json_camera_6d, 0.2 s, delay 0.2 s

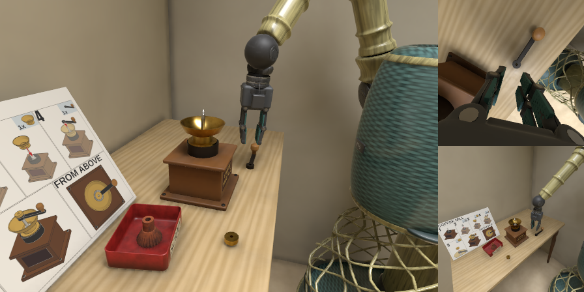R 93 -31 782, -7 91 40, 100 6 4, 32. Camera 388, 3 -92 -39
{"arm": {"position": [0.093, -0.031, 0.782], "rotation": [-0.018, -0.402, 0.915, 0.997, 0.057, 0.044], "gripper": 0.032}}

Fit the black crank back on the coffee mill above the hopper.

{"arm": {"position": [0.098, 0.006, 0.815], "rotation": [0.245, -0.362, 0.900, 0.969, 0.119, -0.216], "gripper": 0.032}}
